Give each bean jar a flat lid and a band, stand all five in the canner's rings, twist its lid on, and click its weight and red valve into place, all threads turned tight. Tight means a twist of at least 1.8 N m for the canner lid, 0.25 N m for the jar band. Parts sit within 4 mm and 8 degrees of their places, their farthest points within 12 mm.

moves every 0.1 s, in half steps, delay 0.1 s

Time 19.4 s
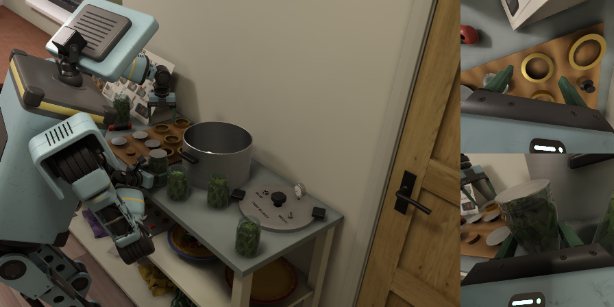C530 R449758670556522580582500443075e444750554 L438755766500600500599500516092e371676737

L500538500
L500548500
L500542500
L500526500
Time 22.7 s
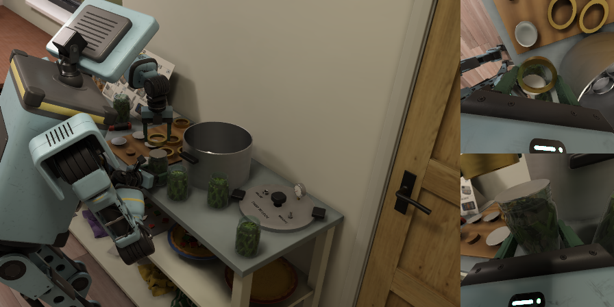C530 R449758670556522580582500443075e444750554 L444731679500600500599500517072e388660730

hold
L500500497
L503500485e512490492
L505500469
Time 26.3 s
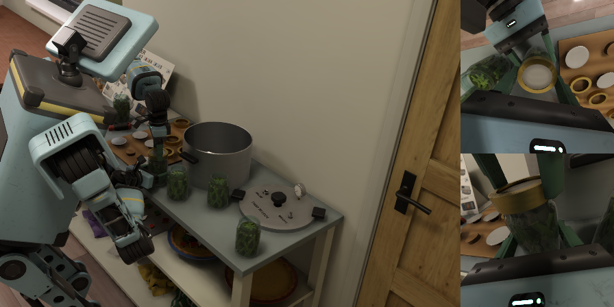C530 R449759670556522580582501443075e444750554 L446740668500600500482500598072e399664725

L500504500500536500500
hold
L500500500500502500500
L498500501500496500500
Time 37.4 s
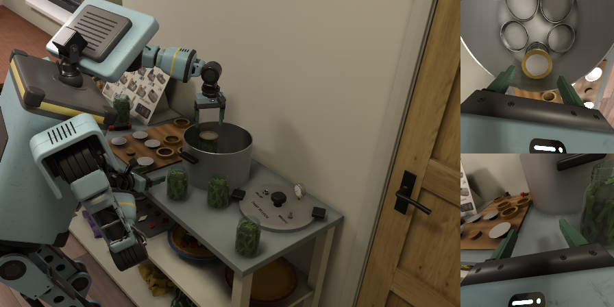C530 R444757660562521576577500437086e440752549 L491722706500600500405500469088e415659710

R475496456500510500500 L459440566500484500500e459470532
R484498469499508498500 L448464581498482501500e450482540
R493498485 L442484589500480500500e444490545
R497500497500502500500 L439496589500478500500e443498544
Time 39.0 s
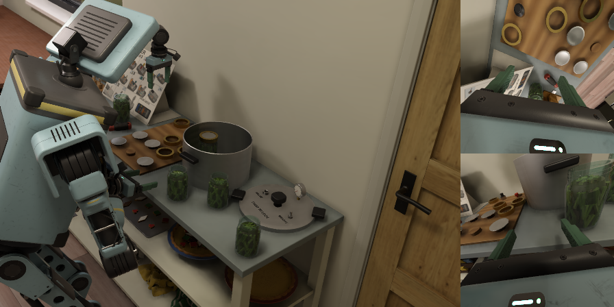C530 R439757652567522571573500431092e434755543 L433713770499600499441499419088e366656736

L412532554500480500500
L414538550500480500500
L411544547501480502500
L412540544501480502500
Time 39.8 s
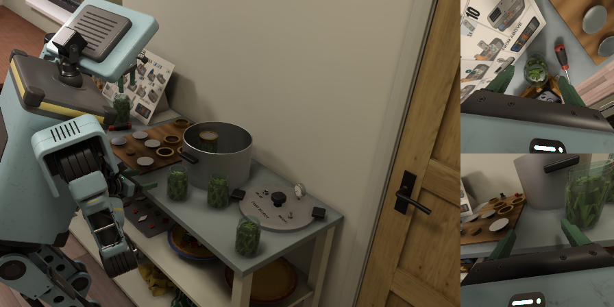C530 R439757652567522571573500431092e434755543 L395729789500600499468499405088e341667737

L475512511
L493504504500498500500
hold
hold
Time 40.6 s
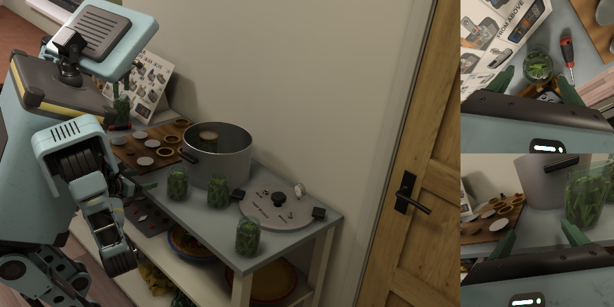C530 R439757652567522571572500431092e434755543 L391737791499600499471499404088e337670737

L500530497
hold
hold
L500500500500500500465
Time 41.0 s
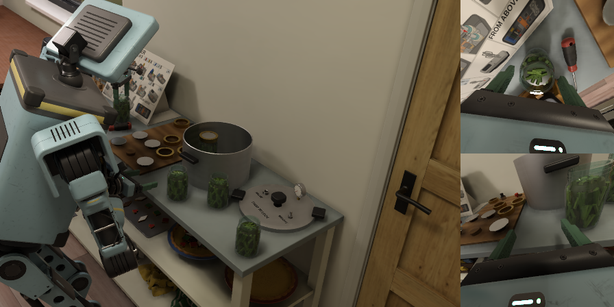C530 R439757652567522571572500431092e434755543 L391742790500600499471499404088e338672737

hold
hold
hold
hold
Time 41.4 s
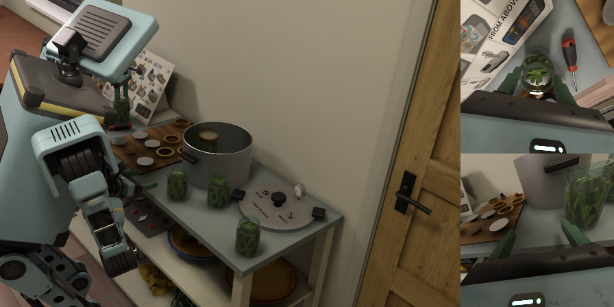C530 R439757652567522571572500431092e434755543 L391742790500600499471499404064e338672737

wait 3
L498478501
L500452500
L502418499
L503396495
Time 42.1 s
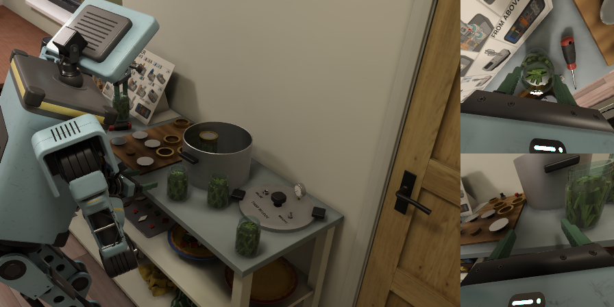C530 R439757652567522571572500431092e434755543 L390738790499600499471499404064e337671737

L510406478502498499500
L519432457500496500500
L531466431500494500500
L541488412500492500500
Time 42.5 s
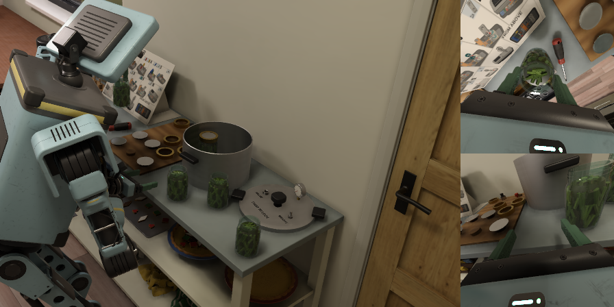C530 R439757652567521571572500431092e434755543 L392721786499600499472499404064e334669736

L544500401500492500500
L546504397499492498500
L546504397499490498500
L546506397500490500500e514490504
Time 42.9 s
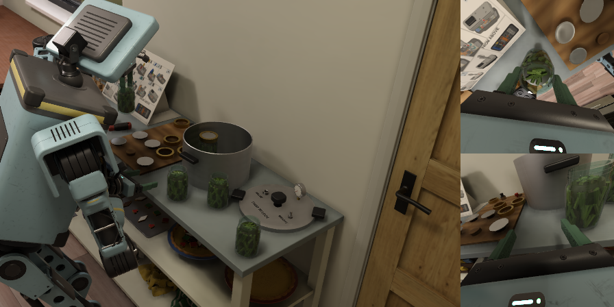C530 R439757652567522571572500431092e434755543 L402720766499600500478500402064e331670736

L547504399500492500500e522486505
Re500500500 L547504399499492498500e528482505
L546508397497492500500e536482506
L546504397498492501500e546480508
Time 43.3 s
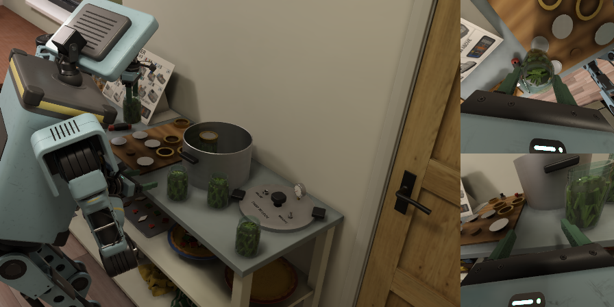C530 R439757652567522571572500431092e434754543 L411722744500600500485500401064e335668736

L546504397500490500500e555476506
L546504397500490500500e562476505
L546502397500492500500e572472501
L546504397499492498500e577470497
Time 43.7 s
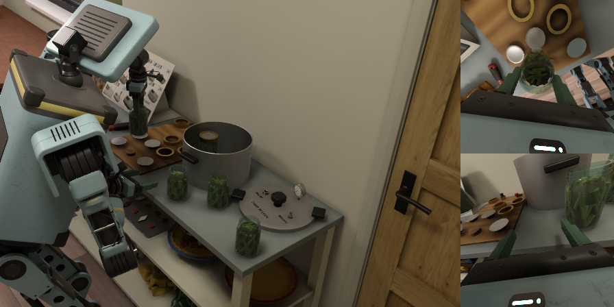C530 R439757652567522571572500431092e434755543 L421724722499600500492500400064e346663738

L547504399499492498500
L545504398498492501500
L545504398498490501500
L545506398500490500500e598476474
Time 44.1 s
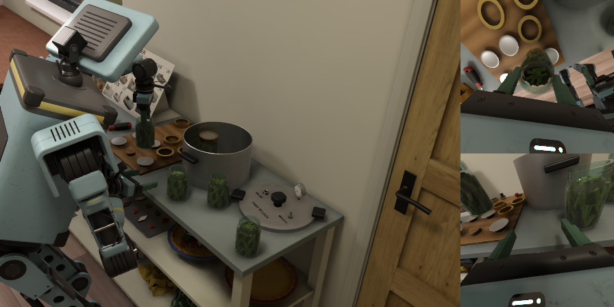C530 R439757652567522571572500431092e434755543 L431725700499600500498500400064e364658736

L546514400499492498500e600482467
L543524403499492498500e601492461
L541534407500492500500e597502456
L541536412500492500500e593504452
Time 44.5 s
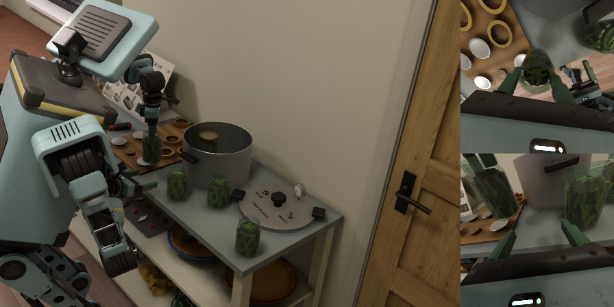C530 R439757652567522571572500431092e434755543 L440730679499600499505499400064e386655730

L532532430498494501500
L524520451500496500500
L512508477
L502500493
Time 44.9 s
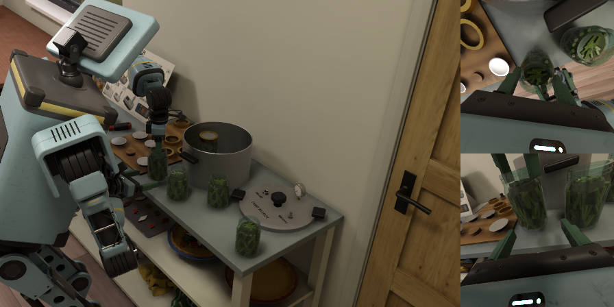C530 R439757652567522571572500431092e434755543 L447737664499600500510500400064e402657721

hold
hold
hold
hold
L500508500
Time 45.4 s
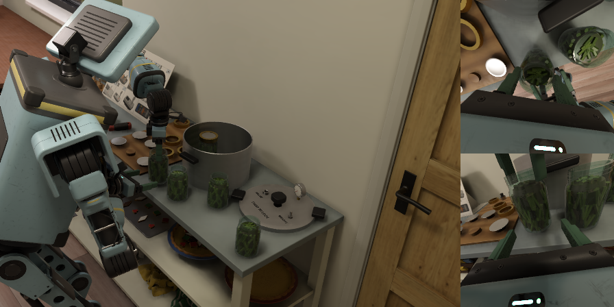C530 R439757652567522571572500431092e434755543 L448737663499600500510500400064e403657720

L500522500499500498500
L500526500
L500520500
L500508500
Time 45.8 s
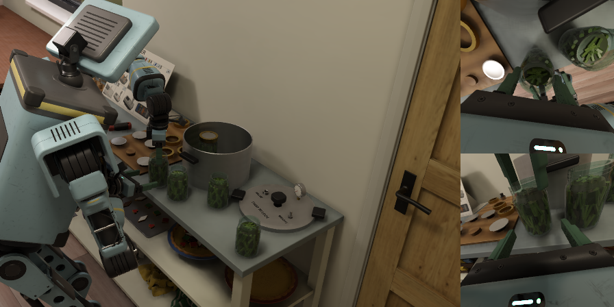C530 R439757652567522571572500431092e434755543 L448742663500600499510499401064e404660721

hold
hold
L498508501498500501517
hold
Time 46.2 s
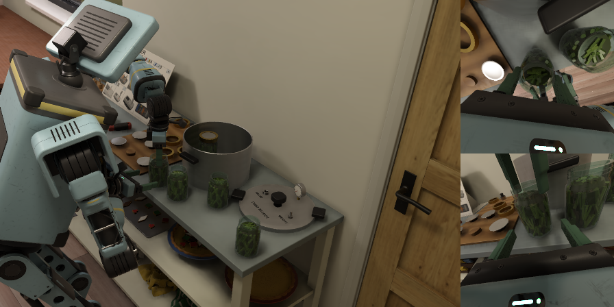C530 R439757652567522571572500431092e434755543 L448742663500600500510500400064e404660720

hold
L500500500
hold
hold
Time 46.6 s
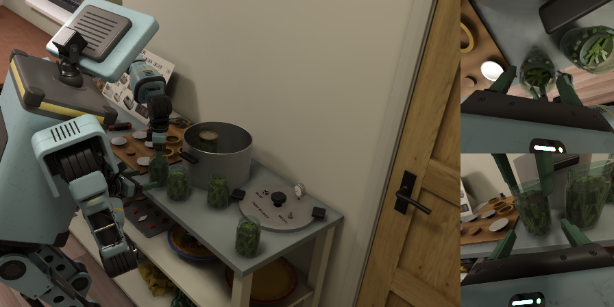C530 R439757652567522571572500431092e434755543 L448743663499600499510499400081e404661720

L500478500
L498452504500498500505e485470505
L493428519e468454512
L486416539500496500500
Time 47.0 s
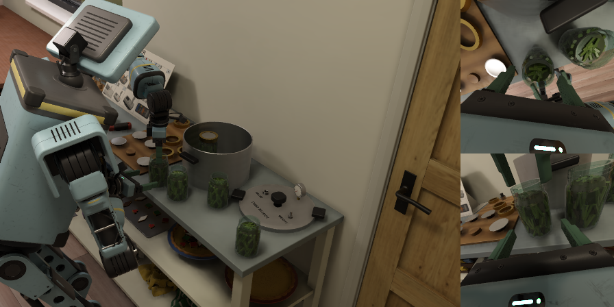C530 R439757652567522571572500431092e434755543 L447737664499600499511499401086e403658721

L477430565500492500500
L465462588500490500500
L458486599500488500500
L451502600501488502500e405514540
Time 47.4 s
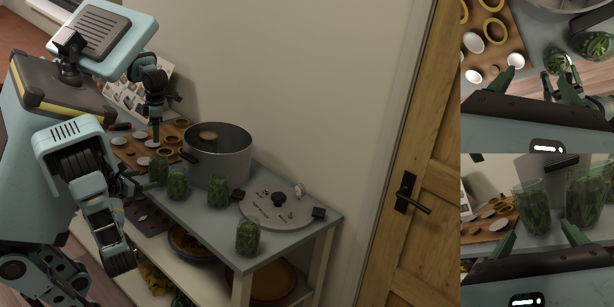C530 R439757652567522571573500431092e434755543 L442724679500600499517499401086e388652728

L446514597501488502500e401520535
L443522594500488500500e398528529
L438530587500488500500
L435540584501488502500
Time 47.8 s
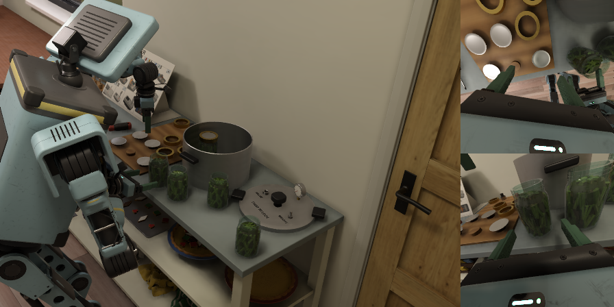C530 R439756652567522571573500431092e434755543 L430728699500600498525498403086e366657736

L435548577503488500500
L435556572503488500500
L435560566501490502500
L434564562501490502500
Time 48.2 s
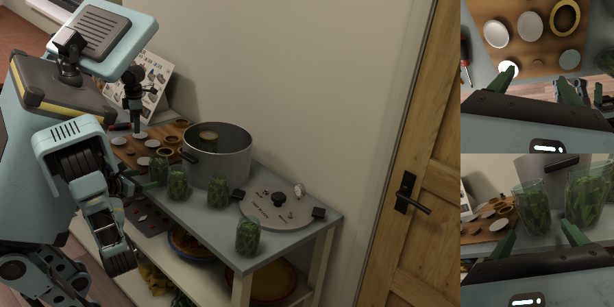C530 R439757652567522571573500431092e434755543 L416738715500600499534499406086e346667738

L433566557500490500500
L434564552500490500500
L446550541
L461534528501496502500
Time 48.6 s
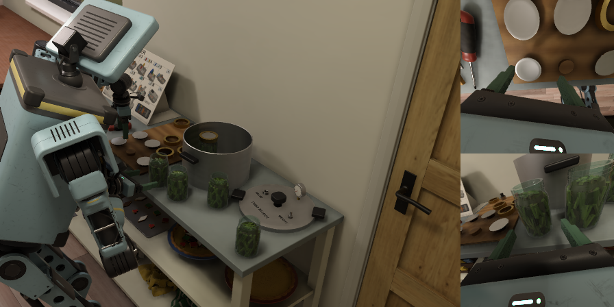C530 R439757652567522571573500431092e434755543 L401752727500600499540499408086e330675735

L479518513500496500500
L494506505
hold
hold
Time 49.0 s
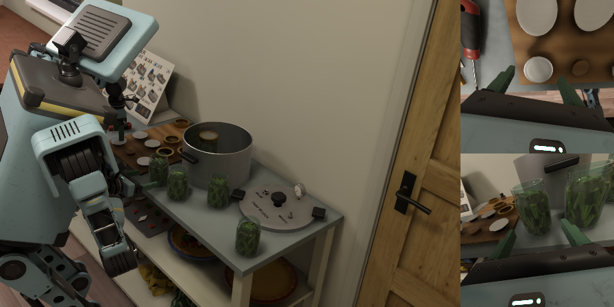C530 R439757652567522571572500431092e434755543 L398756730500600499542499409086e325677734

L502514499501500502500
L500528497
L502534496
L502530496
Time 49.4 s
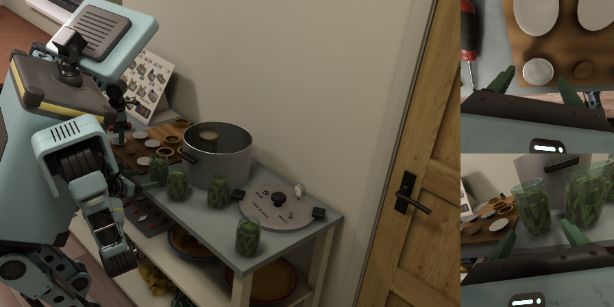C530 R439757652567522571572500431092e434755543 L398759729499600499542500409086e326677734

L502520496
hold
L500500500
L500500500500500500472
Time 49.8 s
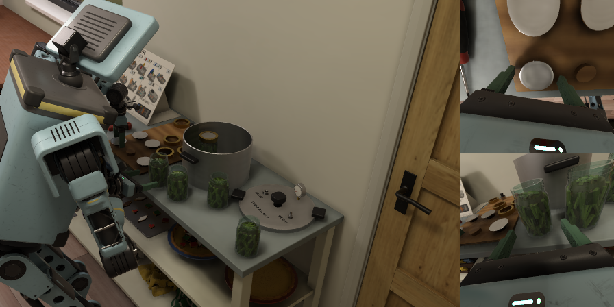C530 R439757652567522571572500431092e434755543 L398763729499600499542500409086e328677735

L500500500
hold
hold
hold
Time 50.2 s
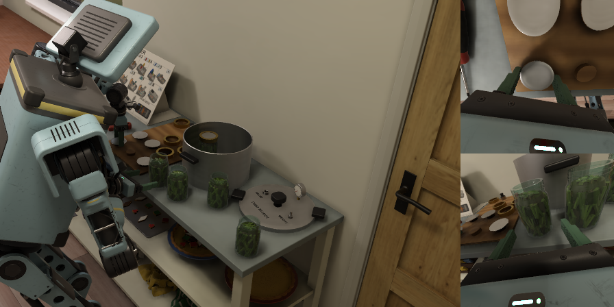C530 R439757652567522571572500431092e434755543 L398763729499600499542500409064e328677735

hold
R506502510 L508480493
R515504521 L518456484500498500500
R525504532 L533434471500496500500
R531506536 L548422461500494500500
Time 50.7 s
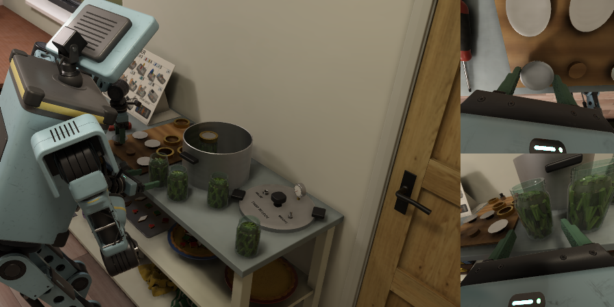C530 R441757655567521571572500431092e434755545 L400757726499600499543500410064e328676735

R537506540 L559422449500494500500
R535506538 L567430443500492500500
R530502532 L570440437500492500500
R521504521498500501478 L573446432500492500500
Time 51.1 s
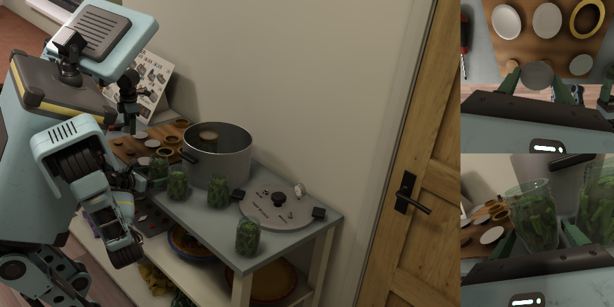C530 R449758663567521571572500431092e437753551 L414741716499600500548500412064e340672738

R510502512 L575454428499492498500
L575462425497490500500e607466493
R498500501500498500500e508498501 L575470422497490500500e609466486
L577474421499490498500e607470477
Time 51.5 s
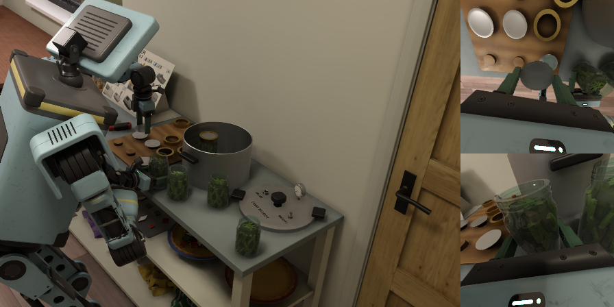C530 R451759665567522570572500431075e438753554 L430731700499600500554501416064e361665738

L577484418499490498500e606476470
L573494416500490500500
L570504416500492500500
L567510419499492498500
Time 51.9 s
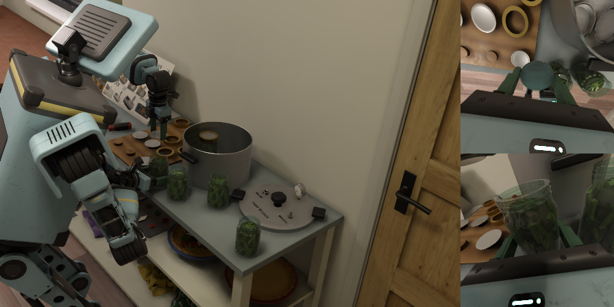C530 R451759665567522571573500431075e439752554 L446728682499600500560501420064e385660731

L552516434499492498500e573504459
L538514455e551500467
L519508476
hold
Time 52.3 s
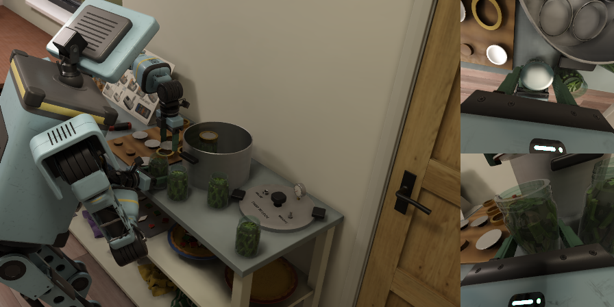C530 R451759665567522571573500431075e439752554 L457731670499600500563500422064e402660722

L498502501500498500500
hold
L500500500500500500500
L499500498
L489504493
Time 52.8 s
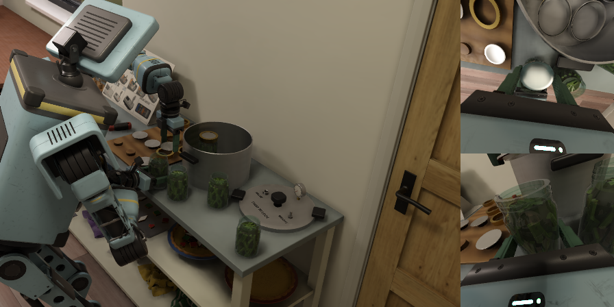C530 R451759665567522571573500431075e439752554 L457732670499600500564500423064e403660722

L478508487
L469516479
L465522475
L469526479
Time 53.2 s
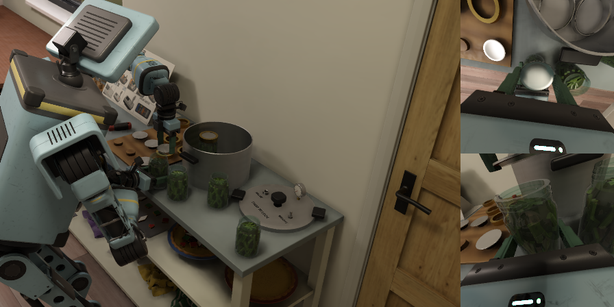C530 R451759665567522571573500431075e439752554 L453733667499600500564500423064e402661722

L479524484
L489518491
L497510497
hold
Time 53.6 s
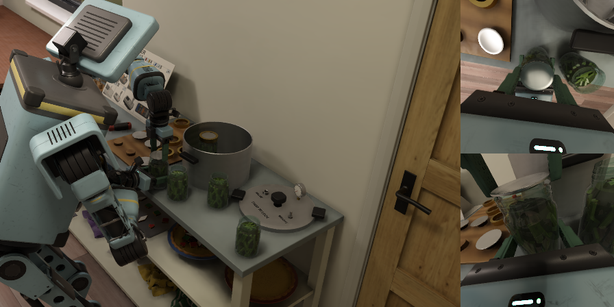C530 R451759665567522571573500431075e439752554 L448738663499600500564500423064e403663722

L500506500499500498516
hold
hold
hold
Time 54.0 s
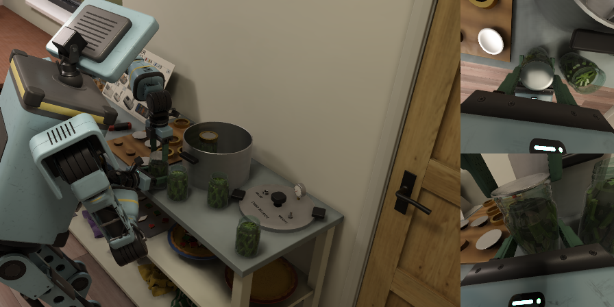C530 R451759665567522571573500431075e439752554 L448738663500600500563501423064e403663722

hold
hold
hold
hold
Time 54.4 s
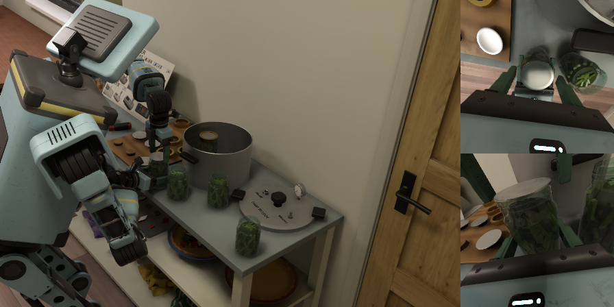C530 R451759665567522571573500431075e439752554 L448739663500600500564500423080e403664722

L499482511500504500512
L500464524500510500500e478476511
L501450547500518500500
L500450568500528500500
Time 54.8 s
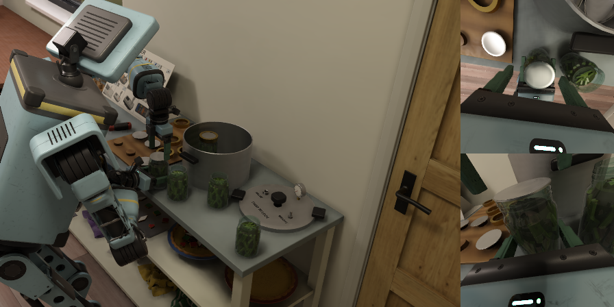C530 R451759665567522571573500431075e439752554 L448735666500600500561500421092e400661723

L499472585500534500500
L501502594500538500500
L501532594501538502500
L502550591501538502500e460524521
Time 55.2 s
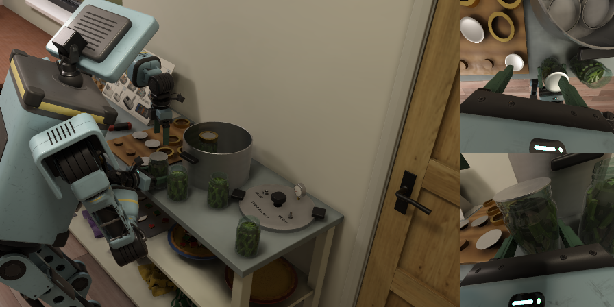C530 R451759665567522571573500431075e439752554 L448729683500600499540499408092e388661730

L501560584501536502500
L501564581502534499500
L502570572502530499500
L501570565502526499500
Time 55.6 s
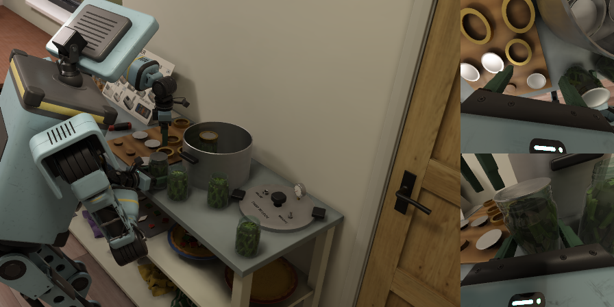C530 R451759665567522571573500431075e439752554 L448742701499600499514499401092e381667734

L500558550500520500500
L499542533500514500500
L500522516
hold
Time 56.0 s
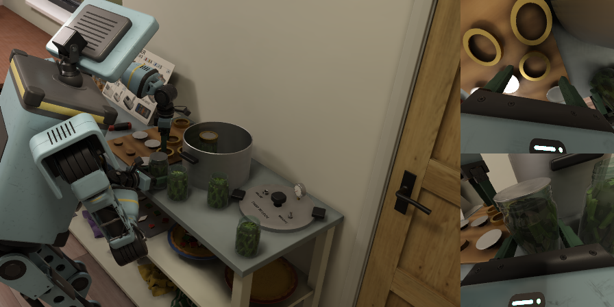C530 R451759665567522571573500431075e439752554 L448754712499600499499499400092e379674735

hold
hold
L502518499e504500499
L502538499
